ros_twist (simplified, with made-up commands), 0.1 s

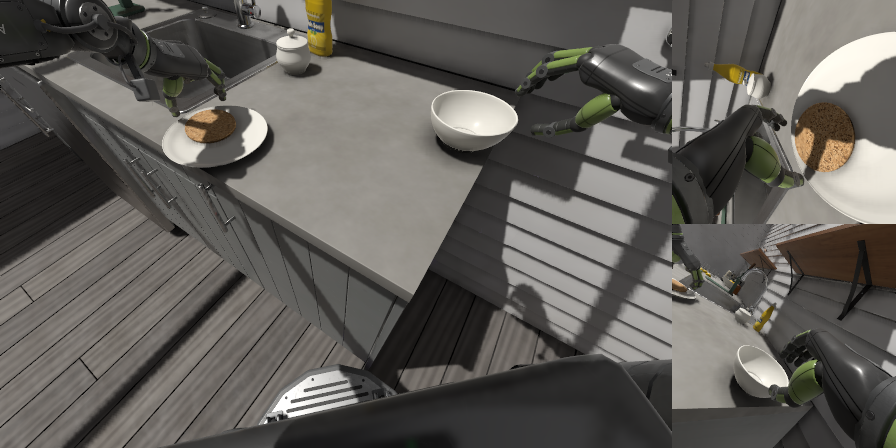R 413 -374 120, 61 20 -77, 73 25 64, 46, tips 15 17 124, 21 77 125, 4 78 125, -12 78 122, -27 80 109. L 671 167 44, 39 17 -90, -50 86 -6, 82, tips 15 2 124, 24 -95 126, 7 -95 125, -10 -41 66, -21 -39 59. Camera 94 -15 343, 59 -11 -80, -18 -98 0

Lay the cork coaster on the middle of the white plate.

right_twist: {linear: {x: 0.000, y: 0.000, z: 0.000}, angular: {x: 0.00, y: 0.00, z: 0.00}}
right_gripper: {position: 0.046}
right_thumb: {thumb_x: 0.000, thumb_y: 0.000, thumb_z: 0.000}
right_index: {index_x: 0.000, index_y: 0.000, index_z: 0.000}
right_middle: {middle_x: 0.000, middle_y: 0.000, middle_z: 0.000}
right_ring: {ring_x: 0.000, ring_y: 0.000, ring_z: 0.000}
right_little: {little_x: 0.000, little_y: 0.000, little_z: 0.000}
left_twist: {linear: {x: -0.019, y: -0.005, z: -0.002}, angular: {x: 0.04, y: -0.01, z: -0.08}}
left_gripper: {position: 0.082}
left_thumb: {thumb_x: 0.000, thumb_y: 0.000, thumb_z: 0.000}
left_index: {index_x: 0.000, index_y: 0.000, index_z: 0.000}
left_middle: {middle_x: 0.000, middle_y: 0.000, middle_z: 0.000}
left_ring: {ring_x: 0.000, ring_y: 0.000, ring_z: 0.000}
left_little: {little_x: 0.000, little_y: 0.000, little_z: 0.000}
